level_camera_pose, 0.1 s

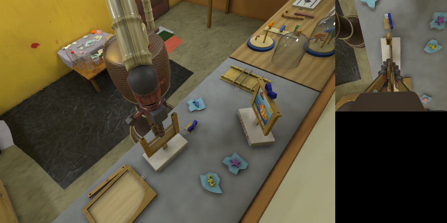R -109 602 363, 0 100 1, 66 1 -75, 1. Base. Camera 1577, -11 79 61, 99 13 0
R473650341500600501566501425001 B500500500

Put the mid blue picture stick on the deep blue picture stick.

R473653341500600500566500425000
